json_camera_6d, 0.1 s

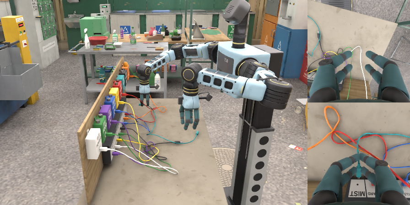R -55 7 1756, 2 92 40, -2 40 -92, 0, tips 19 -2 129, 19 6 132, -19 11 130, -19 -11 130. L 144 87 1144, -1 92 40, 17 39 -90, 30, tips 19 23 131, 19 -23 131, -19 -23 131, -19 24 131. Base. Camera 1657, -1 -92 -40
{"right": {"position": [-0.055, 0.007, 1.756], "rotation": [1.000, -0.008, -0.020, -0.015, 0.402, -0.916], "gripper": 0.000, "thumb": [0.019, -0.002, 0.129], "index": [0.019, 0.006, 0.132], "middle": [-0.019, 0.011, 0.130], "ring": [-0.019, -0.011, 0.130]}, "left": {"position": [0.144, 0.087, 1.144], "rotation": [0.986, -0.056, 0.158, 0.167, 0.393, -0.904], "gripper": 0.030, "thumb": [0.019, 0.023, 0.131], "index": [0.019, -0.023, 0.131], "middle": [-0.019, -0.023, 0.131], "ring": [-0.019, 0.024, 0.131]}, "base": [0.000, 0.000, 0.000]}

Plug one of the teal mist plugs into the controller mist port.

{"right": {"position": [-0.097, 0.034, 1.775], "rotation": [1.000, 0.005, -0.014, -0.015, 0.403, -0.915], "gripper": 0.000, "thumb": [0.019, 0.032, 0.100], "index": [0.019, -0.043, 0.077], "middle": [-0.019, -0.036, 0.083], "ring": [-0.019, 0.036, 0.083]}, "left": {"position": [0.144, 0.088, 1.144], "rotation": [0.986, -0.056, 0.158, 0.167, 0.394, -0.904], "gripper": 0.030, "thumb": [0.019, 0.024, 0.131], "index": [0.019, -0.023, 0.131], "middle": [-0.019, -0.023, 0.131], "ring": [-0.019, 0.024, 0.132]}, "base": [0.000, 0.000, 0.000]}
